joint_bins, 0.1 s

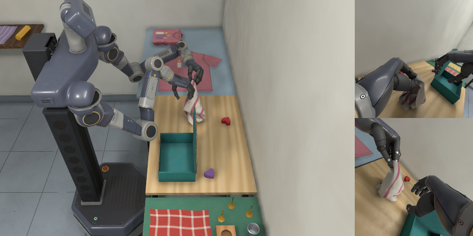R joints -28 49 -33 94 -12 -111 39, 456 94 195, 11 -12 -99, 98 15 10, 38, tips 15 20 124, 21 73 125, 4 73 125, -13 74 122, -28 76 110. L joints 52 40 -35 74 96 -89 -12, 507 213 185, -23 -83 -51, -90 38 -21, 0, tips 14 -41 125, 21 -50 126, 8 -48 126, -12 -47 121, -28 -49 109. Torso joints 549. Base. Camera 427 -1057 1178, 0 71 -70, 100 -1 -1

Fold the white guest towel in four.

131 124 122 136 128 130 117 102 128 128 128 128 128 128 128 128 128 128 128 128 128 128 128 123 137 130 122 132 124 119 0 128 128 128 128 128 128 128 128 128 128 128 128 128 128 128 128 128 128 128
